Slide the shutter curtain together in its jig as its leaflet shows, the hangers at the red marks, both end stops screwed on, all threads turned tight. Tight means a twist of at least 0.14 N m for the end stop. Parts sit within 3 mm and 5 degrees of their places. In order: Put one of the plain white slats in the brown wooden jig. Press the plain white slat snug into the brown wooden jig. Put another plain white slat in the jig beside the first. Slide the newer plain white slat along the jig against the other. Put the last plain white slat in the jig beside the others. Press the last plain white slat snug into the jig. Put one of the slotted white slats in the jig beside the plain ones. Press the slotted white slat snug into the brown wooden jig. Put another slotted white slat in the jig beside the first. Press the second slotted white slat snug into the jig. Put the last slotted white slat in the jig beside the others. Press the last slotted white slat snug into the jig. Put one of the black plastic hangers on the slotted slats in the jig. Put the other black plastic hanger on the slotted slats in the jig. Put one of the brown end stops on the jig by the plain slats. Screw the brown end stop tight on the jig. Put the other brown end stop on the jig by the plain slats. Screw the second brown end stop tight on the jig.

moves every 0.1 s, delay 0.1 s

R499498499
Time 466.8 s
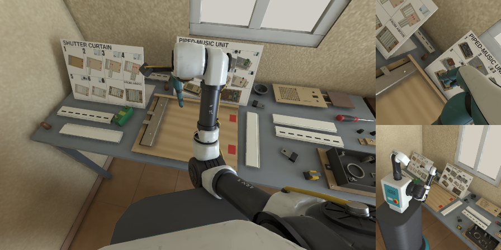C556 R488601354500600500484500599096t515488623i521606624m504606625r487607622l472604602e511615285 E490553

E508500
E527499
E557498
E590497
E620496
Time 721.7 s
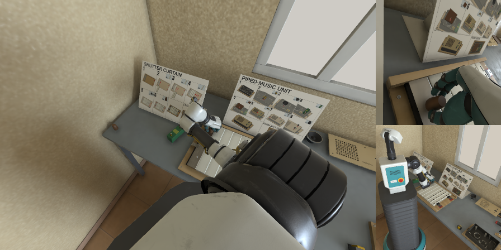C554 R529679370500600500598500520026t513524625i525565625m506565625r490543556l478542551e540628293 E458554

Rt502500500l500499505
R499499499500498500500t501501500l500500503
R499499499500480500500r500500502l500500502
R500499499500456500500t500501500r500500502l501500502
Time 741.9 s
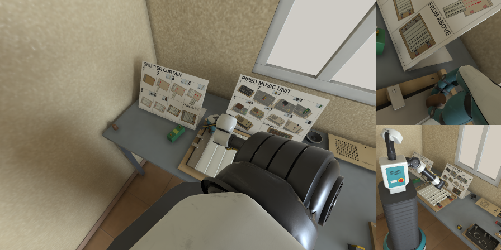C554 R528680370499600500492500600018t516530624i524563625m506563625r490543556l478542551e579611284 E458554

R500498502500564499500
R500498501500564499500t503534485i498484494m500486494
R500498501499564499500
R500498501499560499500
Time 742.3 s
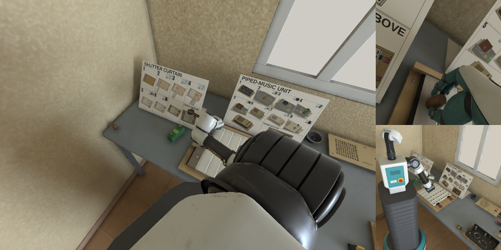C554 R529680371499600501571500570017t514529624i524562625m506562625r490543556l478542551e554627284 E458554

R501497500499538498500
R501497498499516498500t513534485i497489495m498484492
hold
Rt517534486m498483492
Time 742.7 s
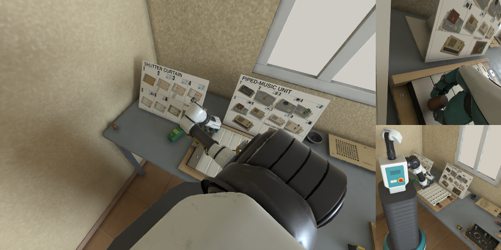C554 R529680370500600501598500521016t505531623i524559624m507564625r490543556l478542551e540628292 E458554

Rt513526491i498492497m500487494
Rt504509498i499497499m500495498
Rt499499500i500501500m501501500
Rt499497500i500503500m500503500
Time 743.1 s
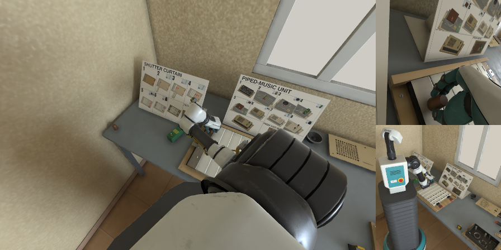C554 R528680370500600501598500521017t507530623i524560624m506564625r490543556l478542551e540628292 E458554

Rt499496499i500504500m500505500
Rt504489500i501514500m500511500r500498503l501498504
Rt507490501i500512501m500509500r500497504l500499503
Rt507494501i499508501m500505500r500498506l501498506
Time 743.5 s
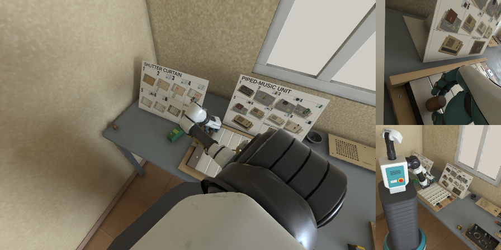C554 R529679370500600500598500520030t507523623i525567625m506570625r490542557l478541552e539628292 E458554

Rt504499500l500499503
Rt502501500i499501500l500500503
Rr500500502l500500502
R499497500500495500500t501501500r500500502l501499502
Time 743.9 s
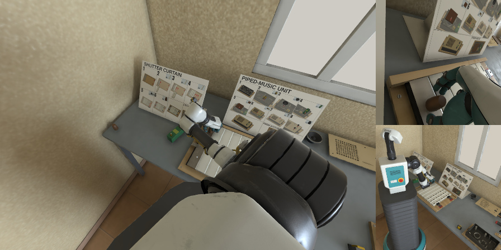C554 R529679370500600500598500520042t514518624i524575625m506575625r490540563l478540557e539628292 E458554

R499495500500488500500r500500502l501500501
R500491499500479500500r500500502l501500501
R500486499500473500500l500500501
R499476499500472500500
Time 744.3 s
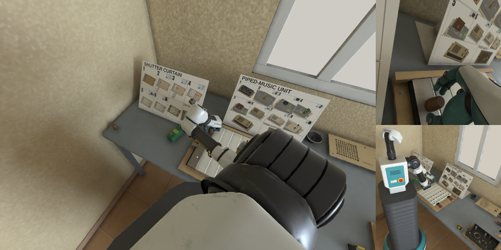C554 R529677370500600500589500545042t514518624i524575625m506575625r490540566l479539559e546628288 E458554

R497467500502474500500
R488468501508478501500
R478475503514482501500
R468481505519482501500
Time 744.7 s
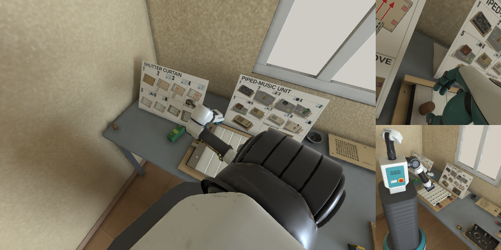C554 R525666371499600507572496569042t514518624i524575625m506575625r490540566l478539560e554626286 E458554

R462484506521481500500
R462487506519480499500
R465489507515481498500
R472492507509485498500
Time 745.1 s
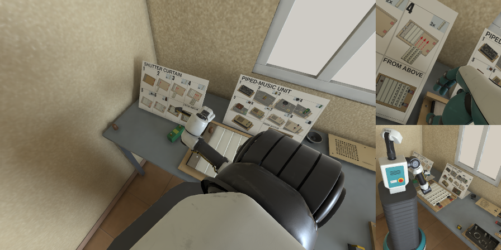C554 R511660375495595532551475582042t514518624i524575625m506575625r490540566l478539560e550629276 E458554

R477495507506489498500
R472495509504486497500
R463494512504482496500
R465493512502484496500
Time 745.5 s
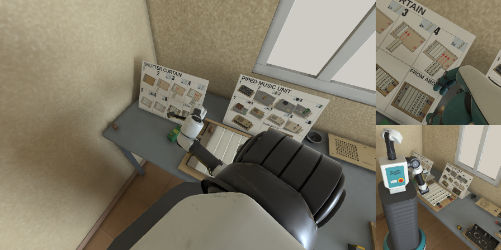C554 R498657380491592539529465589042t514518624i524575625m506575625r490540566l478539560e542632275 E458554

R473495509501488497500
R485497504500494498500
hold
hold
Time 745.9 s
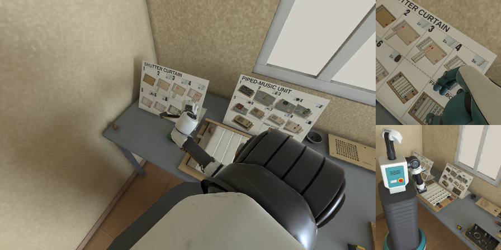C554 R491656382490592538518464592042t514518624i524575625m506575625r490540566l478539560e538632276 E458554

hold
B502502504
B509507516
R498499500 B518515533
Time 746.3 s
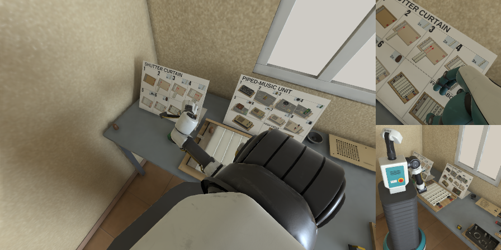C554 R490656382490592538518464591042t514518624i524575625m506575625r490540566l478539560e537632276 E458554

B526524549
B532530561
B536533568
B537534570
